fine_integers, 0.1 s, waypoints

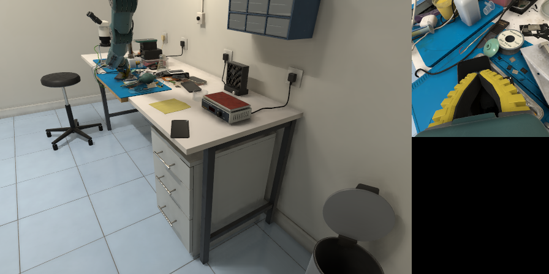R 130 535 777, 38 65 -66, 86 -51 0, 0. Base. Camera -377 -1089 1218, 51 71 -49, 82 -57 3
12953,53510,77713,-22037,-12639,-10010,0,0,0,0

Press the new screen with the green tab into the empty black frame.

13127,53746,77611,-22066,-12648,-9928,0,-4,-28,0
